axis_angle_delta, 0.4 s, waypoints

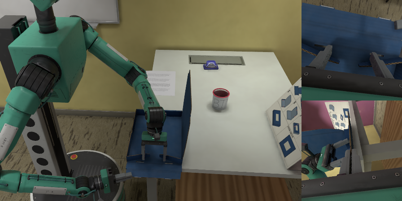R 404 -295 1, 94 35 0, 0 -1 -100, 2. L 508 -208 32, -1 -34 -94, -100 0 1, 85. Base. Camera 591 -1124 1030, -8 80 -59, 100 8 -2

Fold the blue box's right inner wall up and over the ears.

right position: -0.1 0.0 -0.1; rotation: -0.55 -0.02 -0.84 0.6; gripper: 0.0
left position: 0.0 1.2 -1.9; rotation: 0.77 0.60 -0.22 0.2
base: 0.0 0.0 0.0
